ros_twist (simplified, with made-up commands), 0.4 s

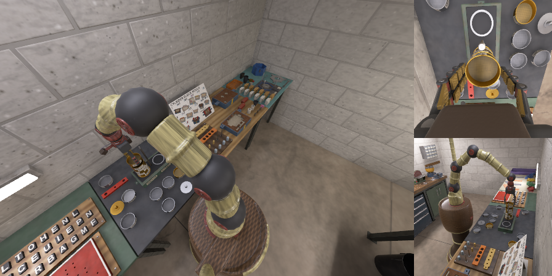R 626 99 239, 0 0 -100, -100 0 0, 79. Base. Camera 27 135 961, 40 -48 -79, -77 -64 0

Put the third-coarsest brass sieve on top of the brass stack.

twist: {linear: {x: -0.002, y: -0.001, z: -0.021}, angular: {x: 0.00, y: 0.00, z: 0.00}}
gripper: {position: 0.069}
cmd_vel: {linear: {x: 0.000, y: 0.000}, angular: {z: 0.000}}
